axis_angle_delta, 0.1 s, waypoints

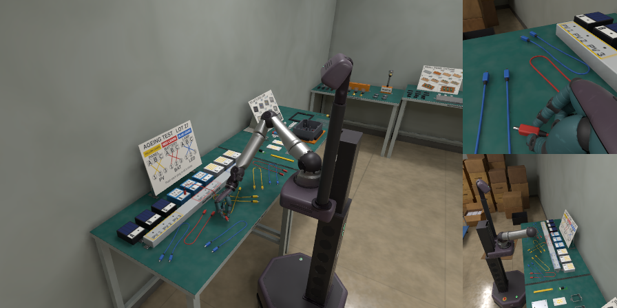R 367 299 48, -47 38 -80, 63 78 0, 1, tips 15 34 124, 16 57 126, 6 44 69, -10 40 61, -21 39 55. Base. Camera -279 1302 1040, 46 -75 -47, -85 -52 0

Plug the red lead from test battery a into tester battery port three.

position: 0.2 -0.2 1.6; rotation: 0.21 -0.03 0.98 0.6; gripper: 0.0; thumb: 0.1 0.9 -0.2; index: 0.1 -0.8 -0.3; middle: 0.0 0.0 -0.3; ring: 0.0 0.1 -0.2; little: 0.0 0.1 -0.2
base: 0.0 0.0 0.0
